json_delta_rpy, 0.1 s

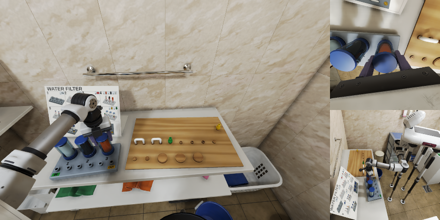R 504 436 937, 0 0 -100, 70 -71 0, 56. Base. Head 20 39. Camera 250 29 1431, 73 27 -63, 34 -94 0

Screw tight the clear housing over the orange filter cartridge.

{"arm": {"position": {"x": -0.2, "y": 0.4, "z": -0.1}, "rotation": {"roll": -0.1, "pitch": -0.2, "yaw": -0.1}, "grip": 0.66}}
